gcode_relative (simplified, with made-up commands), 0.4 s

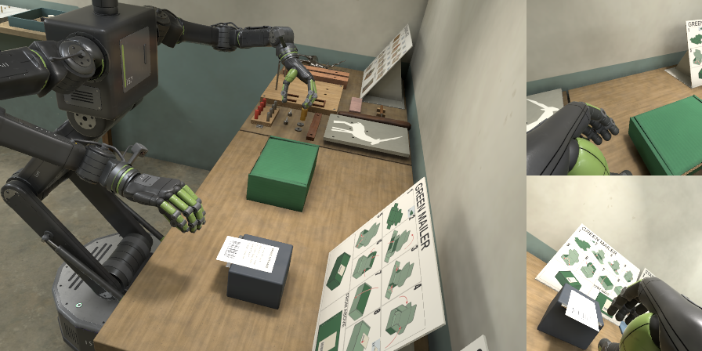R 424 -427 949, 64 -8 -77, 76 -12 64, 32, tips 15 23 124, 21 70 125, 4 70 126, -12 71 121, -28 73 109. L 528 189 992, -7 -57 -82, -99 11 1, 49, tips 15 -15 124, 21 -79 125, 4 -79 125, -12 -80 122, -27 -82 109. Base. Camera 666 -1060 1507, -14 83 -54, 97 23 10

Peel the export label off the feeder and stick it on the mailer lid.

T1 G91 G1 X21.0 Y5.3 Z-25.0 A-1.7 B-11.1 C4.5 S32.2
T2 G91 G1 X0.0 Y-0.1 Z0.0 A0.0 B0.0 C0.0 S49.6
